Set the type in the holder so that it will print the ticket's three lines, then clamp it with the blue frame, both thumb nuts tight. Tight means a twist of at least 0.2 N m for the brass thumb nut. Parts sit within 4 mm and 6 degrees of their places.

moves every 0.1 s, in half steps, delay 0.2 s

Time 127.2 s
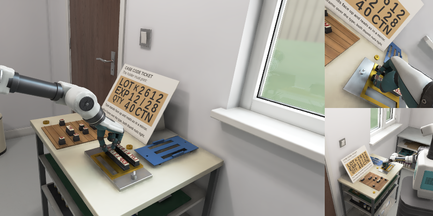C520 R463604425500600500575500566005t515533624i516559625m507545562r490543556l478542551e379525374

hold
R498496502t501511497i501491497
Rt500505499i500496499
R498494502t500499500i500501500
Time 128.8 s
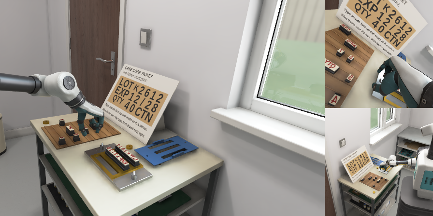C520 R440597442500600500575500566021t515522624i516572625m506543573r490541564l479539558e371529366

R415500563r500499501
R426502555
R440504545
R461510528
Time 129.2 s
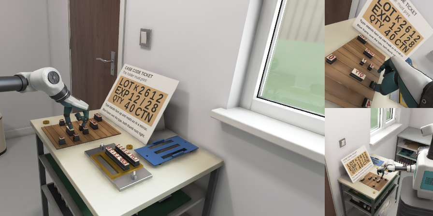C520 R423597454500600500575500566021t515522625i515572625m506543574r490540566l479539559e358541373

R479512515
R491510505
hold
hold
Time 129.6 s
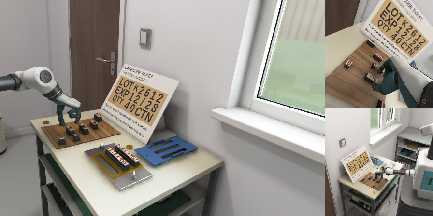C520 R415599461500600500575500566021t515522625i515572625m506543574r490540566l479539560e349546379

hold
R499516504t500512500i501489501
R499530504500502500500
R499530504t500508500i501491500
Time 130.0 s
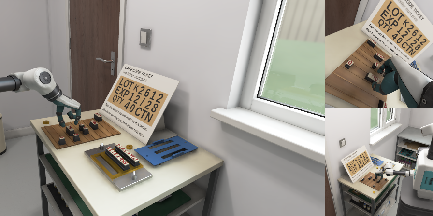C520 R414600461500600500575500566020t515523625i515572625m506543574r490540566l479539560e349546380

R500514502t500507498i500493498r500500499l500500499
R500504502t501511497i501489497m500500497r500500497l500501498
Rt501517495i502486495l501500497
Rm500500497r500500497l501501497
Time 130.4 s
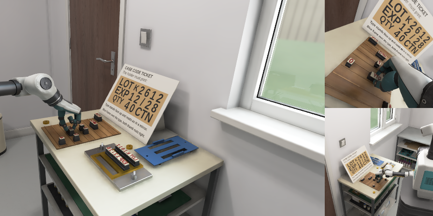C520 R414605461500600500576500565005t515533624i515561625m506544574r490540566l479539559e347548382

Rm500500497r500500497
Rt501515495m500500497r500500497l501500498
Rm500500497r500500497l500500498
hold
R500490500i502486495m500500497r500501497l500500498
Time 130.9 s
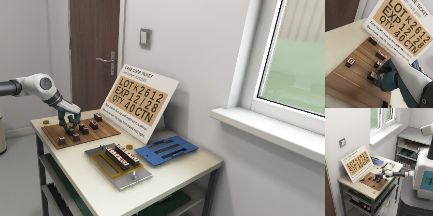C520 R414605461500600500576500565003t515534624i516561625m507544569r490540561l479540556e347548382

R500474500
R510454491m500500497r500501498l500501498
R527440474
R549446449m500501497r500501498
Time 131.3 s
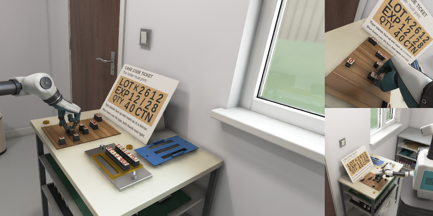C520 R415603461500600500576500565003t515534624i515561625m507544566r490541558l479540553e348547381

R567468428
R579486416r499501499l500501499
R581494412
R581494414
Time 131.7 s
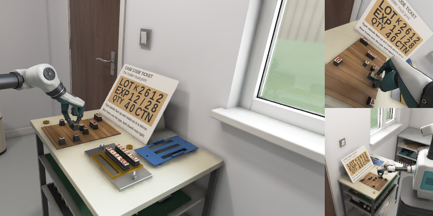C520 R423594453500600500576500565004t515534624i515561625m507545563r490542556l478541552e359538370

R581494412
R583494412500498500500
R581494414
R581494414
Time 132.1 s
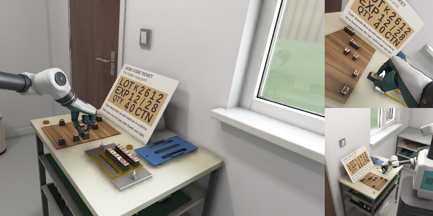C520 R439594435500600500576500565004t515534624i515561625m507545563r490542556l478542551e373521358

R581494412
R581494412
R579494416
R567502428
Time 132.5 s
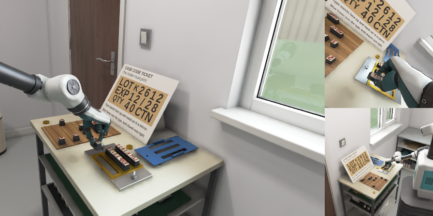C520 R455594418500600500575500566004t515534624i515561625m507545563r490542556l478542551e382508356

R550518445
R528530466
R511530486
R501520496
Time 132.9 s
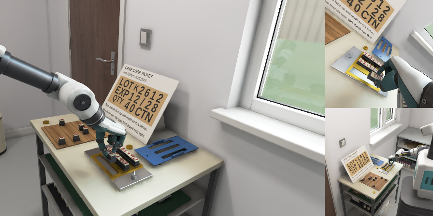C520 R469595404500600500575500566004t515534624i515561625m507545563r490542556l478542551e386507361

hold
hold
hold
hold
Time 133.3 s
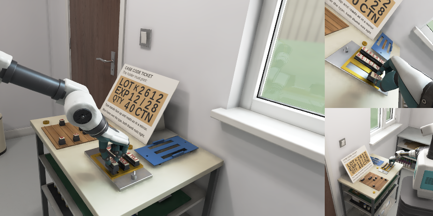C520 R471600401500600500575500566004t515534624i515561625m507545563r490542556l478542551e385513366

hold
R495494503
R493494503
hold
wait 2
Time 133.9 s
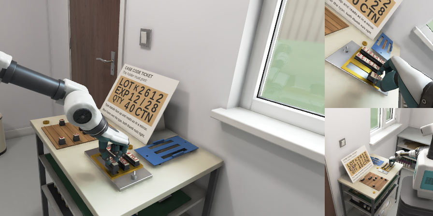C520 R471600402500600500575500566004t515534624i515561625m507545563r490542556l478542551e385513366

hold
R498496500
R500498498
R500502498
R498506500
